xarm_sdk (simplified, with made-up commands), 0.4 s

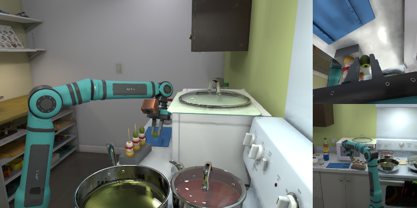R 586 275 90, -15 -39 -91, 93 -37 0, 24. Base. Camera 642 -783 491, -5 97 -23, 100 5 -2
arm.set_servo_cartesian([586.3, 274.8, 90.0, 179.9, 24.8, 68.4])
arm.set_gripper_position(182)
base.move(0.0, 0.0, 0.0)

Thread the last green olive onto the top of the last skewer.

arm.set_servo_cartesian([565.9, 249.6, 154.3, 179.9, 24.9, 86.9])
arm.set_gripper_position(163)
base.move(0.1, 0.2, 0.0)
